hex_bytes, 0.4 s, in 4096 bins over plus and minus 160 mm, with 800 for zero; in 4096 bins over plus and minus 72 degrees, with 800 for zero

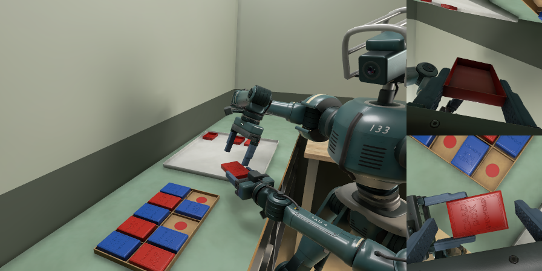R 112 353 786, -34 93 -14, -38 0 92, 110. L 120 410 765, -38 1 93, -93 0 -38, 67. Base. Camera 549, 0 34 94, 100 0 0

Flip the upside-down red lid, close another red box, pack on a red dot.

7458039C97FC80080D0008008008008008008007D2800800800
